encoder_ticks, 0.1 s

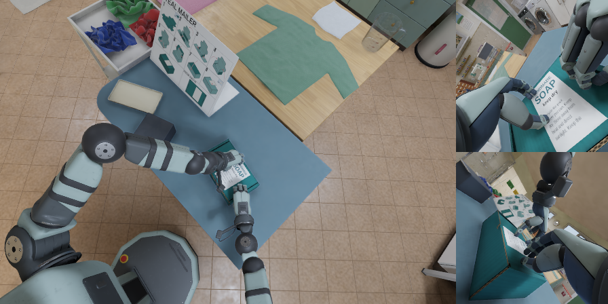R joints 100 23 43 93 -25 11 -79, 572 44 945, 33 48 -81, 46 67 59, 4, tips 13 31 105, 18 47 105, 3 47 105, -10 48 102. L joints 119 16 37 89 31 7 -22, 620 130 942, 3 0 -100, -99 10 -3, 45, tips 13 -11 104, 20 -68 105, 5 -68 105, -8 -34 55. Torso joints 744. Base. Camera 412 -31 1814, 25 23 -94, 79 -61 6
3182,2306,2536,3107,1765,2175,1145,4,13,31,105,18,47,105,3,47,105,-10,48,102,3405,2231,2470,3059,2401,2129,1796,45,13,-11,104,20,-68,105,5,-68,105,-8,-34,55,744,0,0,2048

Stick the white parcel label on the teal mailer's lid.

3180,2305,2535,3104,1768,2174,1145,12,13,22,106,18,47,105,4,47,105,-10,48,102,3415,2213,2481,3060,2419,2120,1815,45,13,-10,104,20,-69,105,5,-69,106,-8,-34,55,744,0,0,2048
